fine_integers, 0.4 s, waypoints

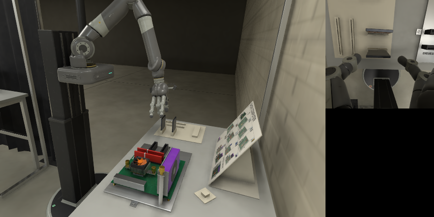R 512 115 141, 21 -5 -98, 2 -100 6, 87, tips 0 -56 176, 30 124 157, 0 54 178, -30 125 157. Base. Camera 856 -947 566, -29 89 -34, 94 33 3
51194,11550,14126,30684,335,3254,8709,0,-5623,17605,3035,12441,15692,0,5416,17815,-3034,12463,15687,0,0,0

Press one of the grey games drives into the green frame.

51126,11535,12827,30715,310,3253,7957,0,-5323,17605,3034,12380,15752,0,4916,17815,-3034,12363,15787,-12,0,-4
